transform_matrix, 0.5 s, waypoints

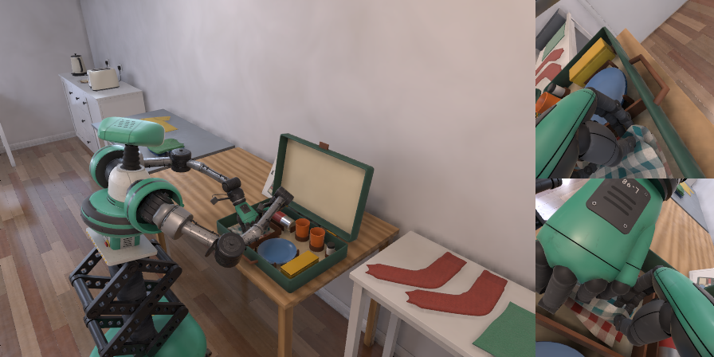R 504 -273 53, -4 0 -100, 1 100 0, 4, tips 15 38 123, 24 57 126, 6 57 125, -10 42 60, -21 39 55. L 413 -273 53, 5 0 -100, 1 100 0, 5, tips 15 -38 123, 23 -59 125, 6 -56 125, -10 -41 60, -21 -40 54. Base. Camera -298 -1292 973, 56 69 -47, 77 -63 -1
right matrix: -0.999 0.010 -0.041 0.504 0.010 1.000 0.005 -0.273 0.041 0.004 -0.999 0.053; gripper: 0.004; thumb: 0.015 0.038 0.123; index: 0.024 0.057 0.126; middle: 0.006 0.057 0.125; ring: -0.010 0.042 0.060; little: -0.021 0.039 0.055
left matrix: -0.999 0.008 0.046 0.413 0.008 1.000 -0.003 -0.273 -0.046 -0.003 -0.999 0.053; gripper: 0.005; thumb: 0.015 -0.038 0.123; index: 0.023 -0.059 0.125; middle: 0.006 -0.056 0.125; ring: -0.010 -0.041 0.060; little: -0.021 -0.040 0.054
base: 0.000 0.000 0.000

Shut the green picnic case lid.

right matrix: -0.999 0.009 -0.041 0.504 0.009 1.000 0.004 -0.272 0.041 0.003 -0.999 0.055; gripper: 0.027; thumb: 0.015 0.025 0.124; index: 0.023 0.068 0.125; middle: 0.006 0.068 0.125; ring: -0.010 0.042 0.064; little: -0.022 0.039 0.059
left matrix: -0.998 0.021 0.052 0.413 0.020 1.000 -0.008 -0.272 -0.052 -0.007 -0.999 0.054; gripper: 0.027; thumb: 0.015 -0.025 0.124; index: 0.024 -0.067 0.125; middle: 0.006 -0.068 0.125; ring: -0.010 -0.040 0.064; little: -0.021 -0.039 0.058
